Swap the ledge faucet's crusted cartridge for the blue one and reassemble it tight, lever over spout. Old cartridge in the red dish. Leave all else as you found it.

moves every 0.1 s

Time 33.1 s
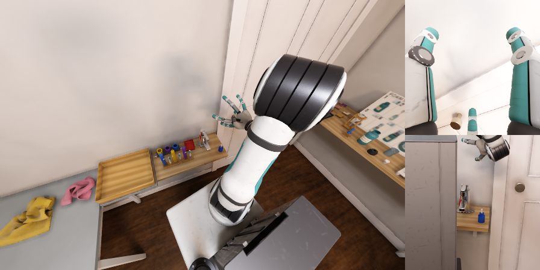C552 R535620395441507580580500559158t500410647i585472647m553573647r447573647l415472647e538531300

hold
R499501500500499499500t500504500i496501500m498497500r502497500l504501500
R498503500499498497500t500507500i493502500m496494500r504494500l507502500
R495506499498497495500t500510500i491503500m494492500r506492500l509503500
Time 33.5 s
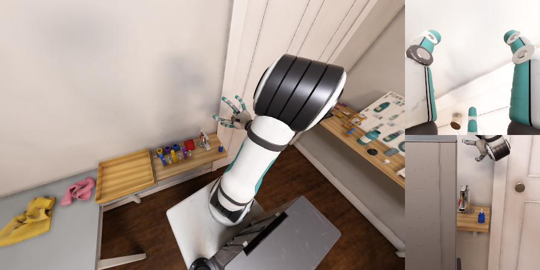C552 R534622395439510579579498561153t500416647i580474647m550568647r450568647l420474647e538531300

R493509498497496492500t500510500i490503500m494492500r506492500l510503500
R491513498497494489500t500509500i490503500m494491500r506491500l510503500
R488516498497491486500t500506500i490504500m494491500r506491500l510504500
R488518498496490484500t500505500i490504500m494491500r506491500l510504500
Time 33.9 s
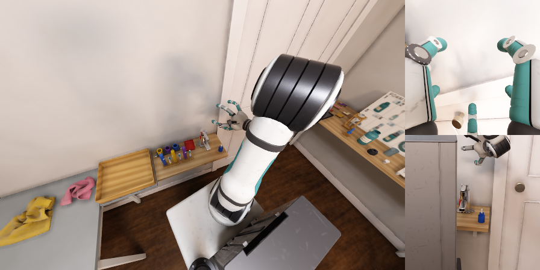C552 R530628394434524571571487570129t500426647i568478647m542558647r458558647l432478647e537531300

R488518497496489483500t500505500i490504500m493491500r507491500l510504500
R488519496497489483500t500507500i490503500m493491500r507491500l510503500
R489518496498489483500t500508500i489503500m493491500r507491500l511503500
R490518496499488483500t500508500i489503500m493491500r507491500l511503500
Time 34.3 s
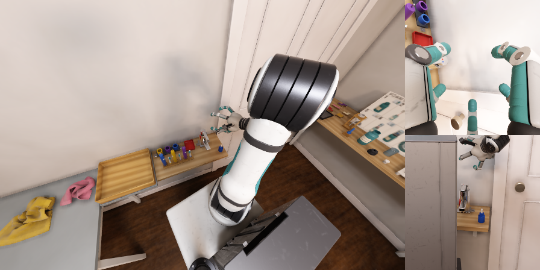C552 R525637392432544559553473581106t500434647i556482647m534547647r466547647l444482647e535531299

R491517496499488483500t500508500i489503500m493491500r507491500l511503500
R492517496500489483500t500509500i489504500m493491500r507491500l511504500
R492516496501488483500t500509500i489504500m493490500r507490500l511504500
R492515496501488483500t500509500i489504500m493490500r507490500l511504500
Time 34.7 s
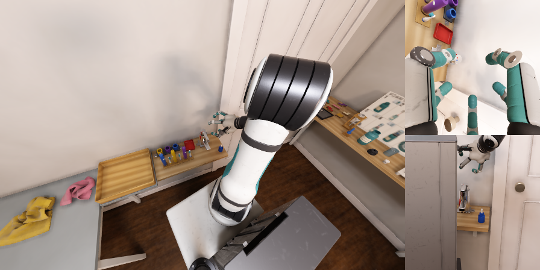C552 R521645390436561547529462588081t500445647i544486647m526537647r474537647l456486647e534531300

R493515497501488483500t500509500i494502500m497495500r503495500l506502500
R494515497502488484500t500510500i494502500m497495500r503495500l506502500
R494515497503487484500t500511500i496501500l504501500
R495514497503487484500i498500499m499499499r501499499l502500499
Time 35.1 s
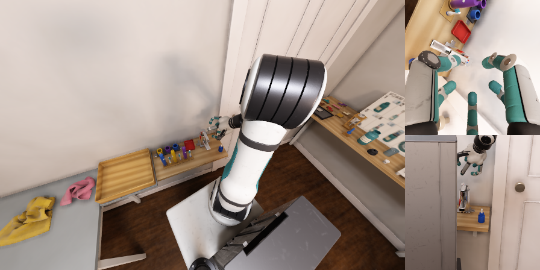C552 R519653389445574538501455589064t500457647i537488647m523531647r477531647l463488647e532531300

R495513498503487484500t500512496i482506493m489485493r511485493l518506493
R495512498504487485500t500502500i499500500m499499500r501499500l501500500
R496512498504487485500t500503500i498501500m499498500r501498500l502501500
R496511499505487485500t500499502i507498503m504506503r496506503l493498503
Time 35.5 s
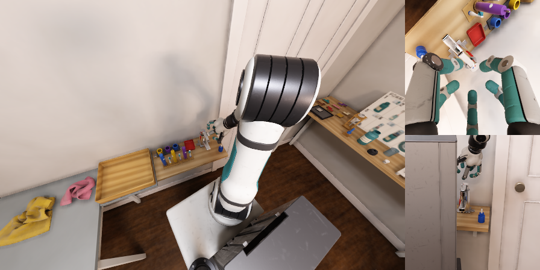C552 R517659388456584533472452583053t500463646i531490646m520527646r480527646l469490646e530531300

R496511500505487485500i504499501l496499501
R496510500505487485500m502503501r498503501
R496510500506487485500
R496509500507487486500
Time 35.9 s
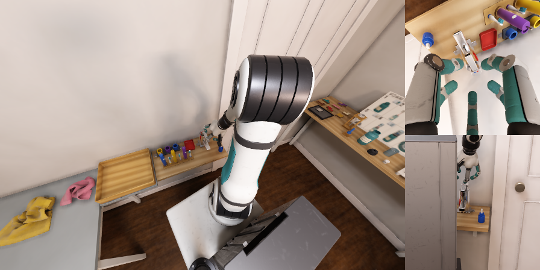C552 R515664388469589534446454571057t500463647i535489646m522530647r478530647l465489646e528531301

R496509500507487486500
R496508501506487487500
R496507502506488488500
R497506502506490490500
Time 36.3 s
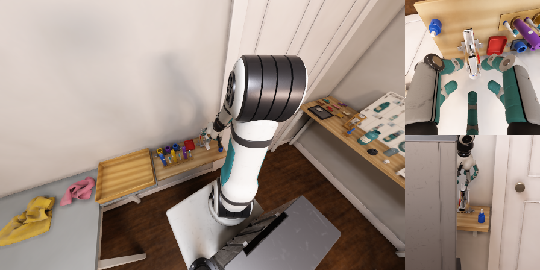C552 R514667389479590537427460556058t500463647i535489646m522530647r478530647l465489646e527531302

R498504501505492492500
R499502500503494494500
R499501500502496496500
R499501500
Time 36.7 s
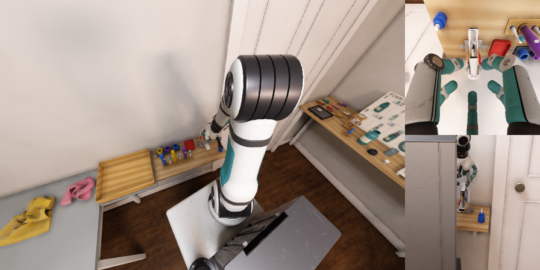C552 R513668389484590541418465546058t500463647i535489646m522530647r478530647l465489646e526531302

hold
hold
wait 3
R501499499
hold
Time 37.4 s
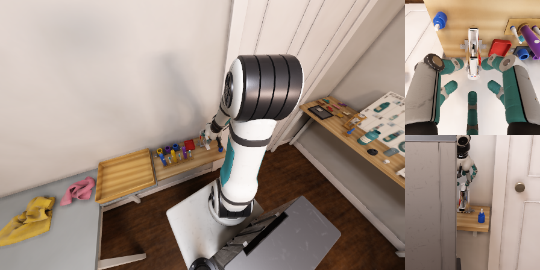C552 R513668389484590541419465546058t500463647i535489646m522530647r478530647l465489646e526531302

hold
R500499501
R498497505498500500500
R496495509495500499500
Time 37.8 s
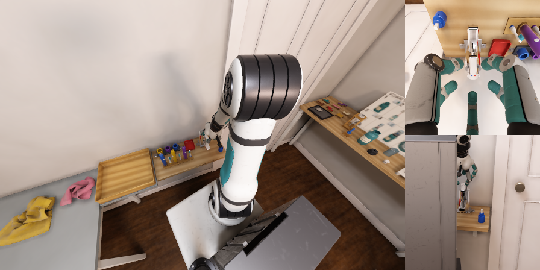C552 R512668391484591539418466547058t500463647i535489646m522530647r478530647l465489646e525531303

R496495512494500498500
R494495516492500496500
R490495524489500495500
R488495529486500494500
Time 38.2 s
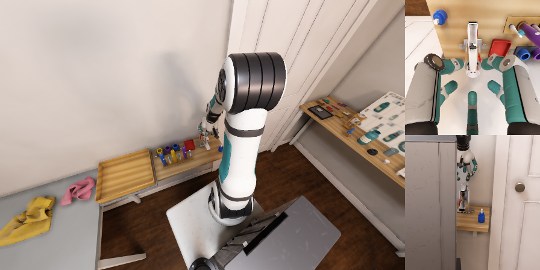C552 R509666399490596525417478551058t500463647i535489646m522530647r478530647l465489646e524533310

R488501531485500494500
R488509531485500494500
R489520527487500495500
R492531520491500496500
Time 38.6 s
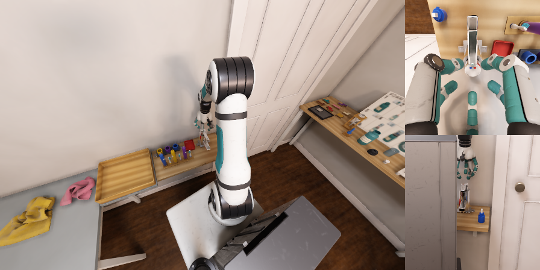C552 R504670410498600505415495553058t500463647i535489646m522530647r478530647l465489646e519542329

R496535511495500498500
R498531504498500500500
R500522500
R501514499
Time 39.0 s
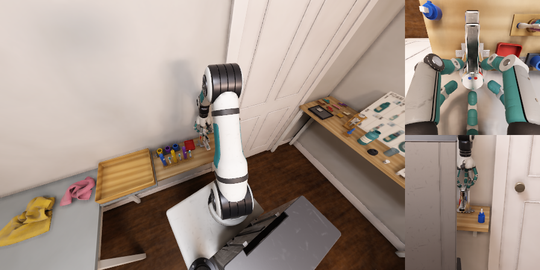C552 R503684413500600500415500553058t500463647i535489646m522530647r478530647l465489646e516551340

R501508499
hold
hold
hold
R500499499
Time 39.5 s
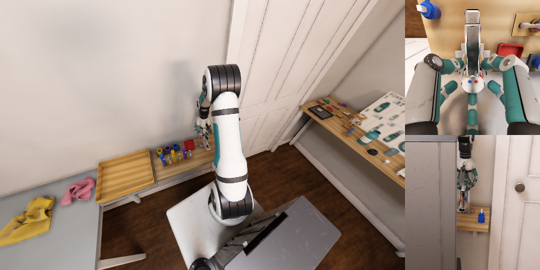C552 R503686413500600500415499553058t500463647i535489646m522530647r478530647l465489646e516552341

hold
R500499499
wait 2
R500499499t500505500i497501500m498497500r502497500l503501500
Rt500508500i494502500m496494500r504494500l506502500
R500499500t500511500i491503500m494492500r506492500l509503500
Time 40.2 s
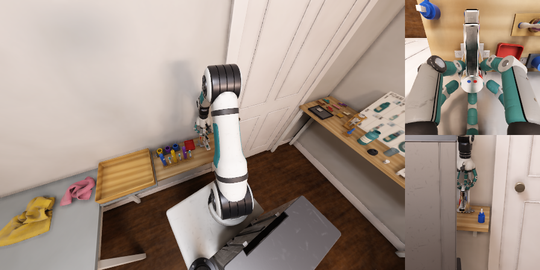C552 R503686413500600501415499553052t500467647i533489646m520528647r480528647l467489646e516551341

Rt500506500i489503500m493491500r507491500l511503500
Rt500501499i495501500m497496500r503496500l505501500
Ri499500500m497496500r500500499l505502500
R500499500t500511496i489503495m493491495r508489494l510504495
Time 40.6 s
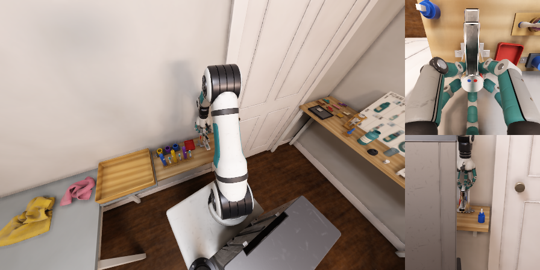C552 R503686413500600501415499553040t500470647i527492647m515521647r483523647l475491647e516552341

Rt500527486i468510479m481474479r520472479l530511480
R500496499t500539474i455514460m472463459r528461460l544515460
R500492499t500539471i454513456m471461454r529460455l545516455
R499487498t500536472l544516456
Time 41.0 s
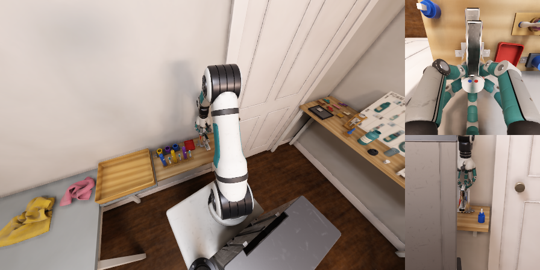C552 R503685413500600500415500553032t500477645i524495645m514519645r486520645l479492645e516552341

R499486497500501500500t500534476i455511461m472463459r527462461l541516461
R500489496500504499500t500529481i460509469m475467467r525466469l536514470
R500489493501509499500r531476472l536510471
R501490484501519498500t500531478i457513462m475461459r536478467l541507466
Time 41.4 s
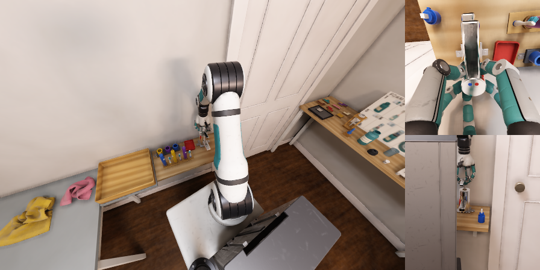C552 R502680411501600501421500562030t500478644i521489645m513521646r480511643l479497644e516548337

R501492476502529497500t500534474i456517456m473459452r538475461l544507460
R501495471503535496500i457521457m471459452l543506462
R501498469503537496500t500534475m469461454r535472462l542504463
R501502469504537496500i458525458m467462454l541501464
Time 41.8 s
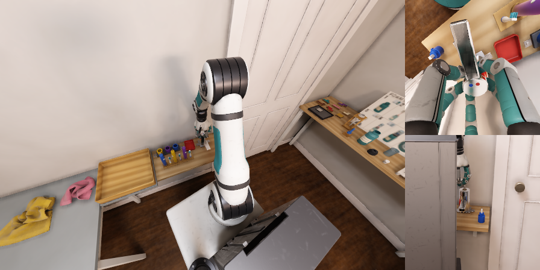C552 R503679400507600503457500590030t500478644i520485644m518519646r485514643l481499643e515543329

R501506470505537497500
R501511471505536497500i459526457m467462453r534472461l541499464
R501516472505534497500
R501521473506532498500t500533476i459527457m466462452r535472461l541497465
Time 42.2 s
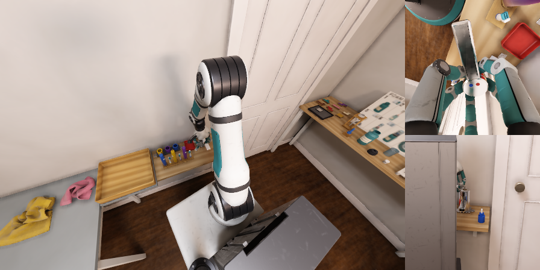C552 R503684388515599505509493599030t500478644i521486644m517519646r484514644l481498643e513541325

R501529475506530498500
R502536478505526499500r536473461l541496465
R501544483505520499500
R501548488504514499500t500532477i459528456l541494466
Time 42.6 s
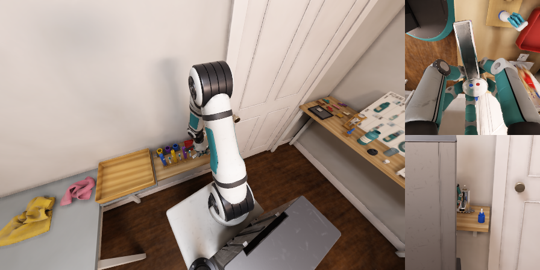C552 R504703378520598507547484587030t500478644i521486644m517520646r484514644l481497643e508547333

R501543493502508500500
R501533497i459529456m466462451r537474461l541493466
R501522499
R501514499l541492467
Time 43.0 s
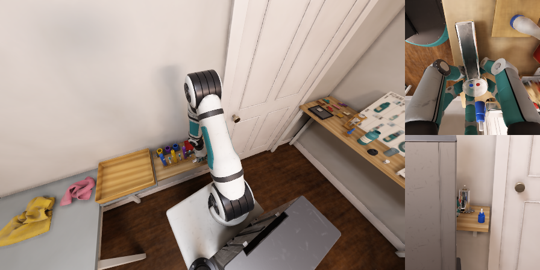C552 R504716377520598507551483584030t500478644i521487645m516521646r484514644l481497643e503557343

R501508499
R501505500t500531478i460529455r538475461l541490467
hold
R501500499500501500500i460530455m467461450r539475461l541489468
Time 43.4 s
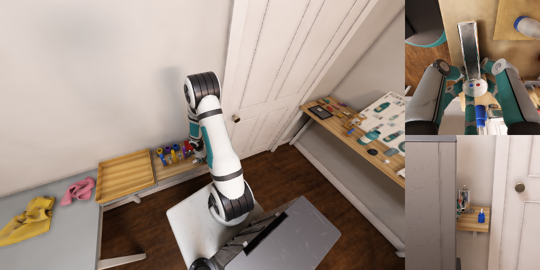C552 R504718377520598508551483584030t500478644i521488645m515521646r484514644l481497643e502559345

hold
hold
R500501500t500524486i462524464m473466466r535477469l535494476
R500502500t500508496i486508493m491485492r516492493l512503494
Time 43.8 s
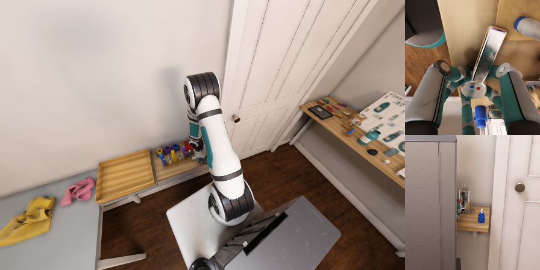C552 R504719377520598507552483584032t500480644i522503643m503527644r476507643l490482641e502560346

Rt500498501i499491502m506497502r505504501l492511503
R501500499i500489502m509497502r506506501
Rt500498500i499493500m505497500l493509502
R501499499i500497499m502497499r504500498l496506500
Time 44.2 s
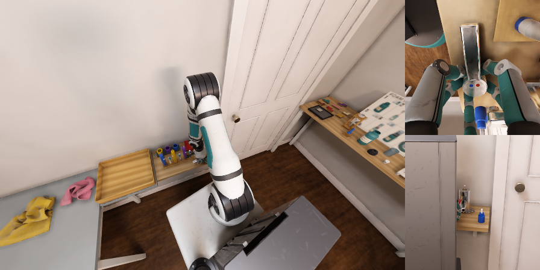C552 R504719377520598507552483584036t500478645i524492646m514526647r479516646l482488644e502560346

Rt500496499i501496499m503499499r502501498l496504500
R501498500t500491501i506495500m505502499r499508500l489502501
R501497500t500486502i511495501m508506499r495514501l483500502
Rt500484502i517495501m508509500r494517502l481497502
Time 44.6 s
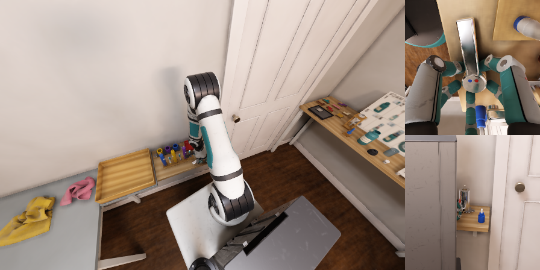C552 R504719377520598507552483584052t500466646i532487646m521528646r478524645l469491645e502560346

R501498499t500489501i514497500l488496501
R501497499i506500500
R501493499i502502500l499498500
R500488499i499502500m500501500r500501500
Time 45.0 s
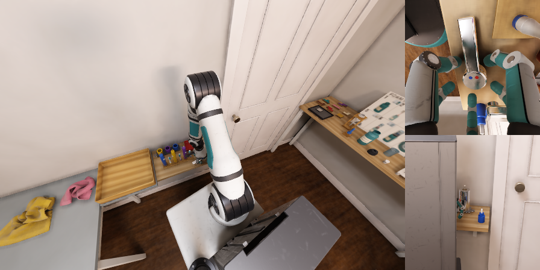C552 R504717376520598507552483584068t500458646i541486646m525534647r475534646l460487646e502558345

R500477500i499501500
R501466502500499500500
R501458506499495501500
R501456513497490502500
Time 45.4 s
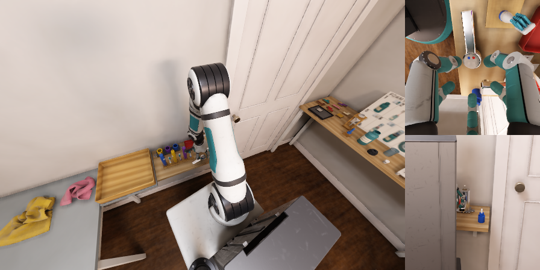C552 R504701379519598508547484587068t500458646i541487646m525534647r475534646l460487646e506549336

R501459521496484502500
R500464528495480503500
R500470533494476504500
R501476537494473504500
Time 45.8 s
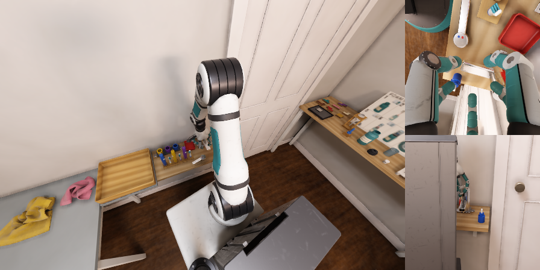C552 R503687392512599505518493598068t500458646i541487646m525534647r475534646l460487646e513543329

R501482540494470505500
R500488542495468506500
R500494538496471506500
R501500531498476505500
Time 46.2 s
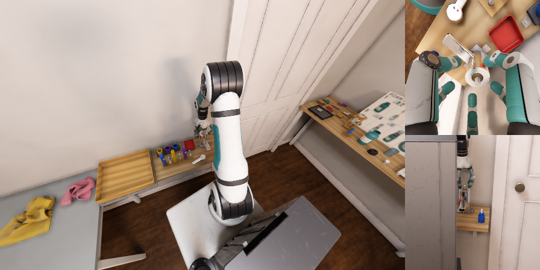C552 R502682409502600500475500597068t500458646i541487646m525534647r475534646l460487646e515547336

R501507520499484503500
R500515510500491501500
R500520503
R500522500
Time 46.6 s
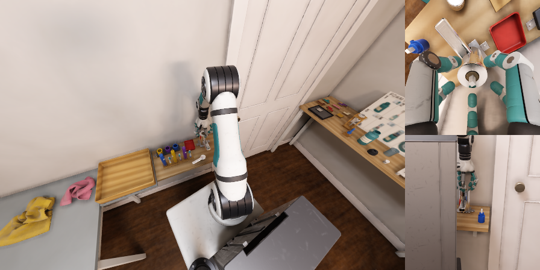C552 R502689413501600499463501593068t500458646i541487646m525534647r475534646l460487646e515553343

R501518499
R501512499
R501506499
hold
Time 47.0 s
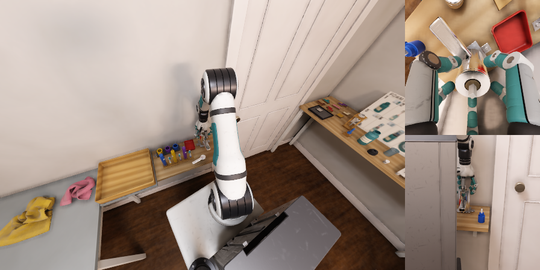C552 R503695413501600500464500593068t500458646i541487646m525534647r475534646l460487646e515556346

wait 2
R500499500t500504500i497501500m498497500r502498500l503501500
Ri496501500m497496500r502497500l504501500
Rt500504500
R500500499t500504500i496501500m497496500r502497500l504501500
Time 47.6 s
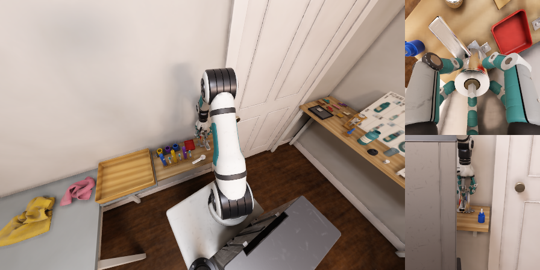C552 R502695413501600500464500593061t500462646i537488646m522531647r477531646l464488646e515556346

R500499499t500504500i496501500m497496500r502497500l504501500
R500493499m498497500
R501486499t500499500i501500500m499499500r500501500l499500500
R501474499t500515494i480507492m487482490r512483492l520507491
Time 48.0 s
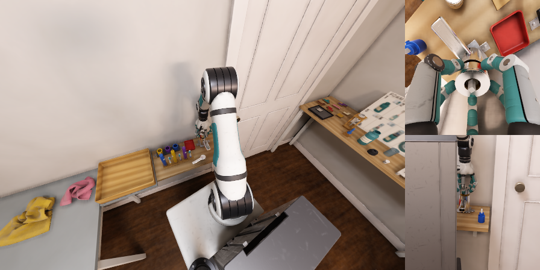C552 R502692413501600500464500593056t500464647i534488646m521529647r478530646l466489646e515555345

R502463500t500529485i463512478m476467476r523468478l538512477
R506452501t500536478i456515467m472461464r528462467l546515466
R512446501t500533480i459513471m473463468r526465471l543514469
R521449503t500531482i462513474m475466471r524467473l541512472
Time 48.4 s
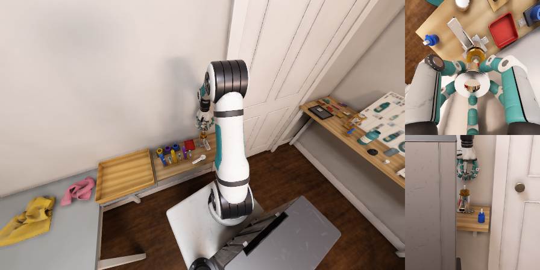C552 R506670414500600500464500593050t500467645i531490644m519526645r481527645l468491645e518546335

R528459505t500530484i463512476m475467473r523467475l540511474
R530476506500499501500t500529484
R530493505
R528511505
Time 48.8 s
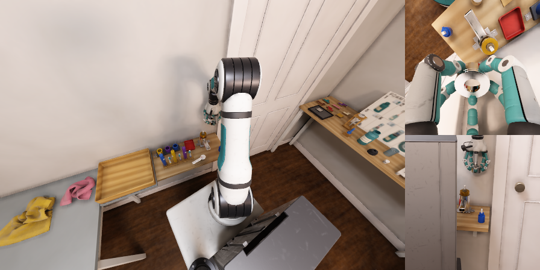C552 R519662417499600500463500593050t500467645i531490645m519526645r480527645l468490645e523543331

R525526504
R519541503i464512476m476467474
R514553502
R509559501
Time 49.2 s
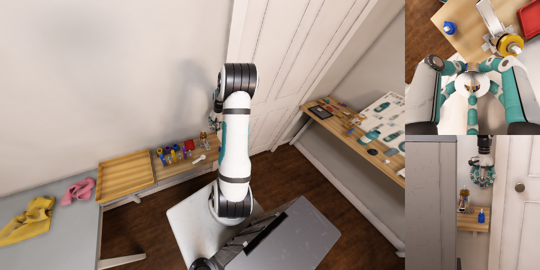C552 R526682419499600500463500593050t500467645i531490645m519526645r481527645l468490645e526550341

R505559500
R501558499
R500556498
R500548498
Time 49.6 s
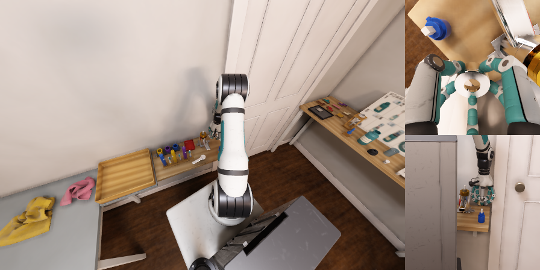C552 R527708418500600500463500593050t500467645i531490645m519526645r481527645l468490645e527564353

R500537499
R500524499i464512477m475467474r522467475l540510474
R500515499
R500509499
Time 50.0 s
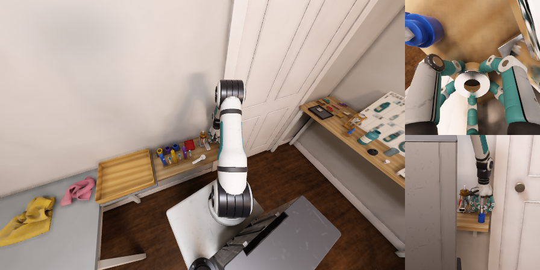C552 R527718418500600500463500593050t500467645i531490645m519527645r480527645l468490645e527572359

R500506499
hold
R500500499
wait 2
R500499499
hold
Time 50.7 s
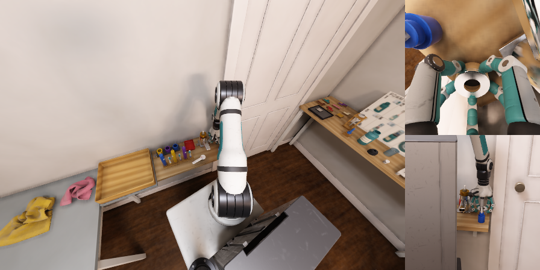C552 R527719419500600500463500593050t500467645i531490645m519527645r480527645l468490645e527573360

hold
hold
Ri463511476r523467475
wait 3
R500500499t500521490i472508486m482475484r517475485l531508484
Rt500507498i491503497m494492497r506492497l510503497
Rt500499500i500500501m500500501r500500501l500500501
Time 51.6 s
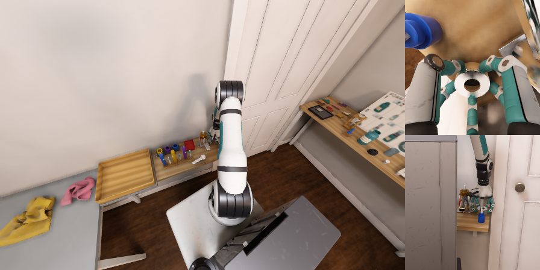C552 R527719419500600500463500593052t500466645i532490645m520527646r480528645l467490646e527573360

Ri500500499m500501500r499500500l499500500
R500501499t500500499i500500499r500500499
Rt500500499i500500499m500500499r500500499l500500499
Rt500498500i502500500m501501500r499501500l499499500
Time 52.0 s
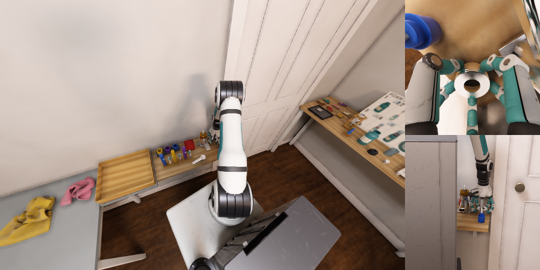C552 R527719419500600500463500593055t500464645i533489645m520529646r479529645l465489646e527573360

R500499499t500498500m501501500r499501500l499499500
R500495499r499501500
R500488499
R500477499500501500500i501499500m501502500l499500500
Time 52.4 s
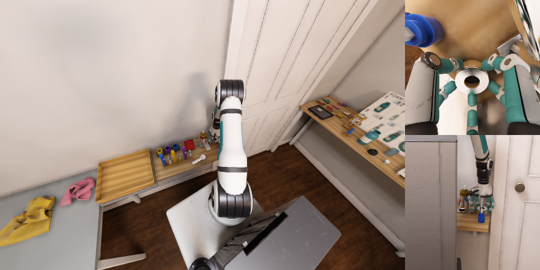C552 R527716418500600500463500593058t500462645i535489645m521529646r478530645l464488646e527572359

R499468498500502500500t500499501i502499501m502503500r499502501l498500500
R497457497500505500500t500498501i503499501
R495449496500510500500r499502501l498499500
R491448495499516500500i502499501l499499501
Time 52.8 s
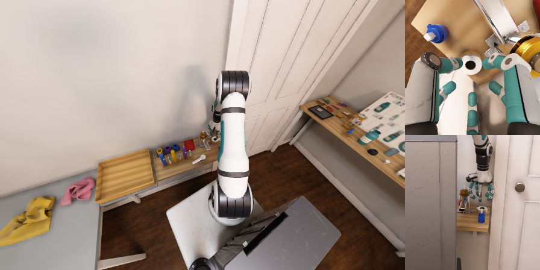C552 R525697417500600501474499597063t500461646i537488646m523532646r477532646l462488646e526560350

R487452494499521500500m501501501
R484460494500527500500t500499500
R481469493500532500500
R477481493499536501500
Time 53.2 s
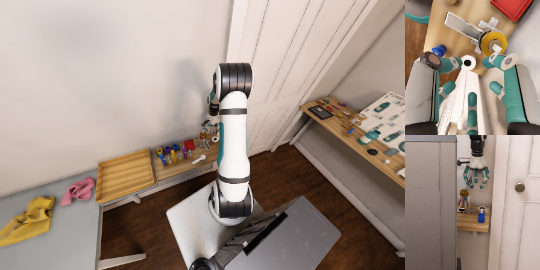C552 R519682415500600501511499599064t500460646i538488647m524533647r477532646l462487647e523550340

R474491494499540501500
R473503496500541500500
R474512497500539500500
R479520498500532500500
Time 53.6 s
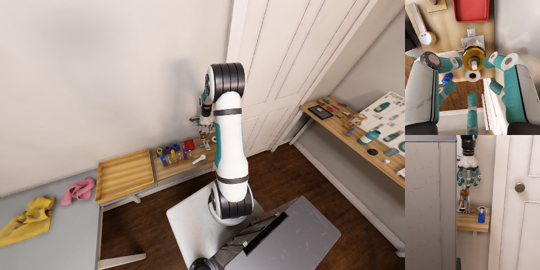C552 R506684413500600500569500572064t500460646i538487647m524533647r477532646l462487647e518550340

R485523499500523500500
R492523499500513501500
R497520500500505501500
R500515500
